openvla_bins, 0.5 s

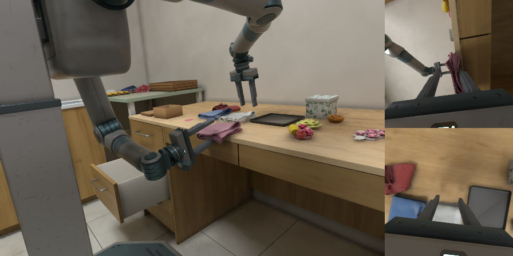R 273 -120 1117, 25 90 35, 63 13 -77, 60. L 71 9 842, 73 -42 54, 25 90 36, 59. Base. Camera 962, -9 -97 -23

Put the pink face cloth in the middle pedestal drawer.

128 128 128 128 128 128 120 128 128 128 128 128 128 106 128 128 128
